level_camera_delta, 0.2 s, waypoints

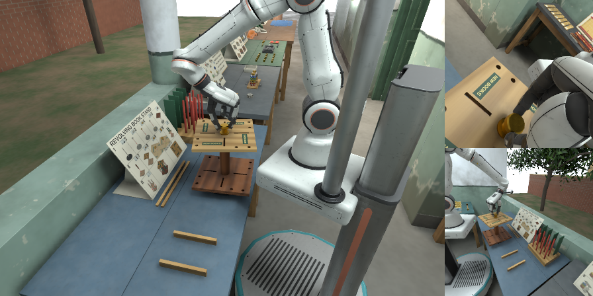R 1 518 955, 0 100 -1, 99 0 15, 15, tips 18 41 176, 22 90 178, 10 64 89, -15 60 79, -31 59 72. Base. Camera 816, -1 55 84, 100 1 0

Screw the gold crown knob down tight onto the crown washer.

R499500500500500500485t508516496i502484495m500500500r500500500l501500500 B500500500
